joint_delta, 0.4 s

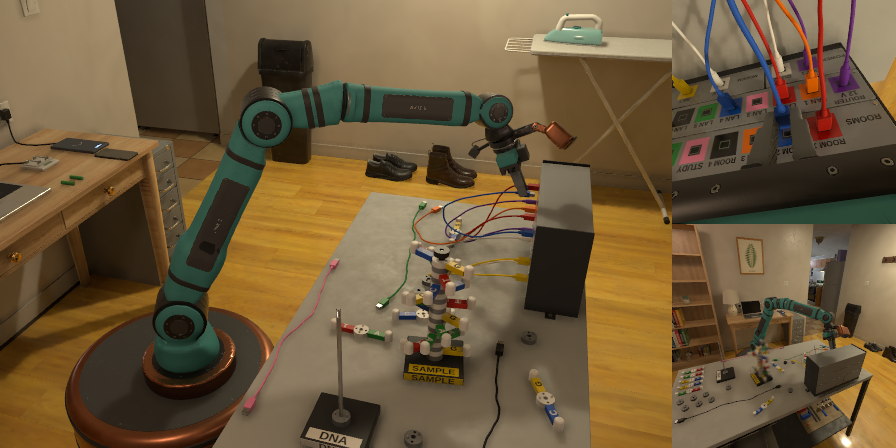R joints -26 22 75 -13 60 30, 895 360 187, 44 0 -90, -1 100 -1, 15. Base. Camera 917 -1151 897, -29 82 -49, 95 32 -2

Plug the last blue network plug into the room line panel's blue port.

R502503495501502497485 B500500500
